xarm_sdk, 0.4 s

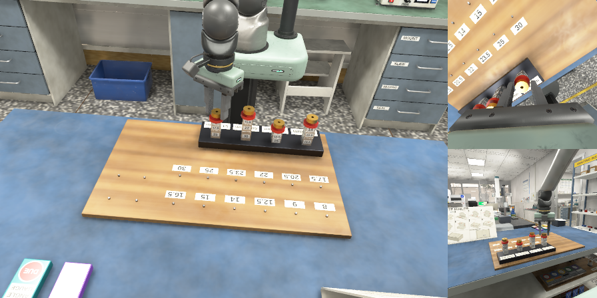R 499 -66 112, 0 0 -100, -54 -84 0, 35. Base. Camera 1186 -27 579, -76 -2 -65, -6 100 5
arm.set_servo_cartesian([498.6, -65.6, 112.0, -180.0, 0.0, -32.9])
arm.set_gripper_position(273)
base.move(0.0, 0.0, 0.0)

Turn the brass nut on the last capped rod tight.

arm.set_servo_cartesian([498.7, -65.6, 112.0, -179.9, -0.1, -41.6])
arm.set_gripper_position(2)
base.move(0.0, 0.1, 0.0)
